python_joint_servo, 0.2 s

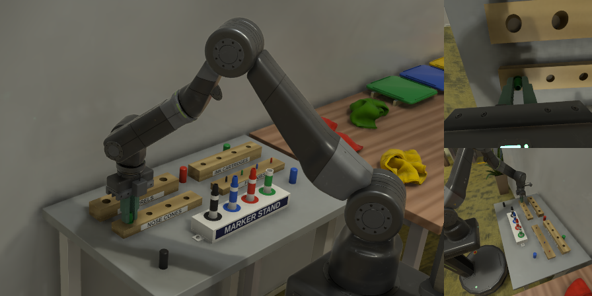R joints -28 56 74 0 50 27, 598 208 41, 0 0 -100, 1 -100 0, 15. Torso joints 492. Base. Camera -517 1135 960, 60 -67 -44, -72 -69 8
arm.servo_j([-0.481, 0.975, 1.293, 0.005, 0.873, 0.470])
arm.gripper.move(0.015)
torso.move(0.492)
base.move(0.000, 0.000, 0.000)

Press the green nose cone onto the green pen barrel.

arm.servo_j([-0.480, 0.950, 1.298, 0.004, 0.894, 0.470])
arm.gripper.move(0.009)
